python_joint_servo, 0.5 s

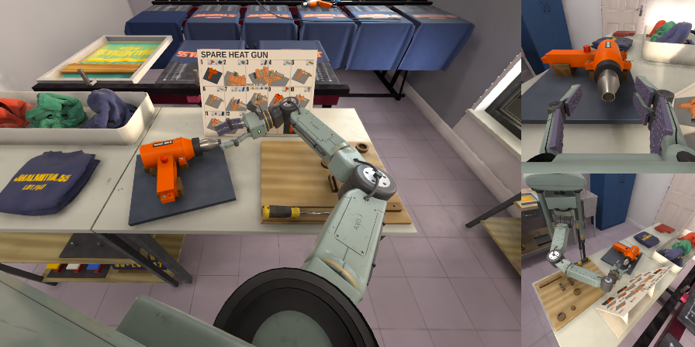R joints 23 77 -86 72 -27 79 -87, 687 330 84, -58 78 -23, 80 60 0, 77. Torso joints 607. Base. Head 20 50. Camera 228 26 532, 60 22 -77, 34 -94 0
arm.servo_j([0.404, 1.351, -1.496, 1.249, -0.470, 1.381, -1.521])
arm.gripper.move(0.077)
torso.move(0.607)
base.move(0.000, 0.000, 0.000)
head.move(0.348, 0.873)

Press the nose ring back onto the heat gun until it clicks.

arm.servo_j([0.414, 1.418, -1.436, 1.177, -0.434, 1.487, -1.479])
arm.gripper.move(0.080)
